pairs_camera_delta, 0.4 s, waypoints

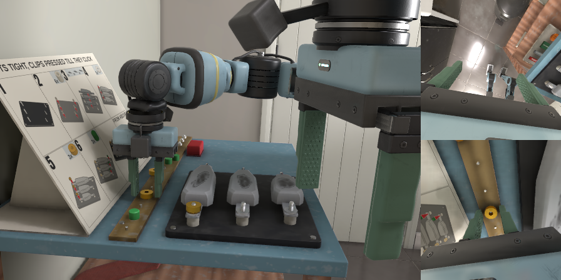R -122 95 716, -3 97 26, 100 5 -8, 34. L 102 49 299, -3 97 25, -16 -26 95, 110. Base. Camera 303, 3 -97 -25

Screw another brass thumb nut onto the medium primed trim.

R: position x=+0 y=+2 z=+0 grip=-34 | L: position x=+0 y=+0 z=+0 | base forward=+0 left=+0 turn_left=+0.0
